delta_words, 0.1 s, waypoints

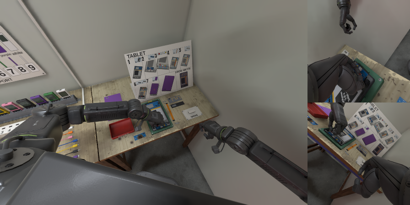R 248 578 224, -2 100 4, -36 -5 93, 3, tips 14 28 90, 15 51 92, 5 36 62, -8 34 56, -18 32 50. L 21 618 282, 5 100 1, -99 5 -9, 0, tips 14 -30 91, 15 -48 92, 5 -37 58, -8 -34 51, -18 -34 46. Base. Head 13 54. Camera 641, 0 81 58, 100 0 0

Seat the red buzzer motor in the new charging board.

R right 1 tipaway 0 open 1t500500500i500500500m500500500r500500500l500500500 L down 1 near 2 tipaway 0t500497499i500503499m500500500r500500500l500500500 B500500500 E497501
